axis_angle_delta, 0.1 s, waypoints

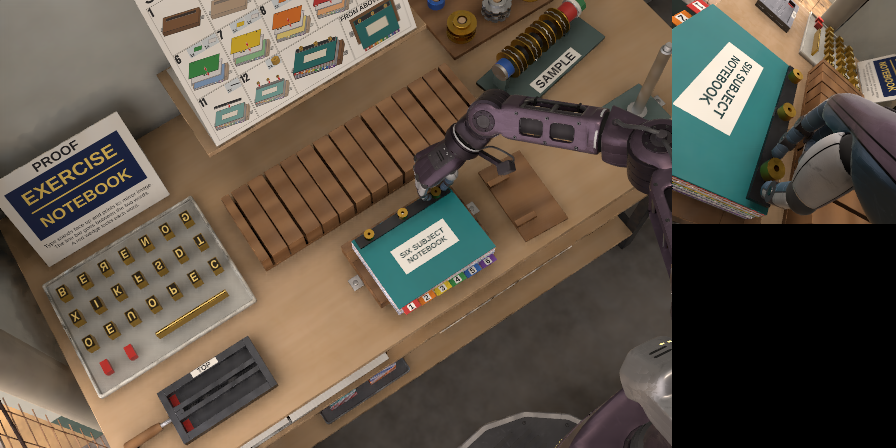R 561 -165 87, 0 2 -100, 30 95 2, 12, tips 10 21 104, 16 54 105, 6 38 58, -8 35 52, -18 34 47. Base. Camera 140 264 1413, 34 -18 -92, -64 -76 -9

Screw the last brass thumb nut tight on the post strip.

position: 0.0 0.0 0.1; gripper: 0.1; thumb: -0.8 0.9 -0.1; index: 0.8 -0.8 -0.1; middle: 0.0 0.0 -0.1; ring: 0.0 0.0 0.0; little: 0.0 0.0 0.0
base: 0.0 0.0 0.0
